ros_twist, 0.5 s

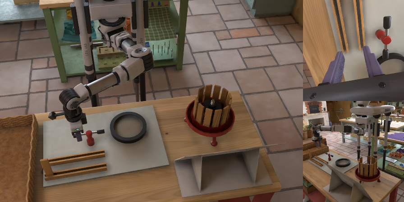R 765 -204 235, -1 -1 -100, -99 -13 1, 36. Base. Camera 1698 -50 1439, -66 11 -74, 16 99 0

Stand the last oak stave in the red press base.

twist: {linear: {x: 0.085, y: -0.248, z: -0.037}, angular: {x: 0.00, y: -0.01, z: -0.15}}
gripper: {position: 0.036}
cmd_vel: {linear: {x: 0.000, y: 0.000}, angular: {z: 0.000}}
